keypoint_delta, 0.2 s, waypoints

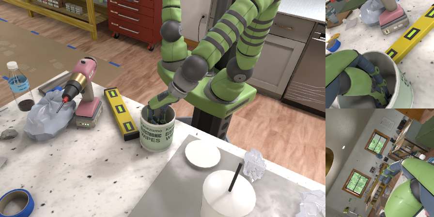R -120 308 968, 27 -9 -96, -96 0 -27, 118, tips 15 -28 141, 23 110 144, 6 110 144. L 40 636 662, 12 99 1, 98 -13 13, 0, tips 14 -32 146, 23 -44 143, 6 -44 145. Camera 717, 4 65 76, 100 -6 0

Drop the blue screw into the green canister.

R500500500500501501500500501 L501554500498500500498500500t500492500i499503499m499509494
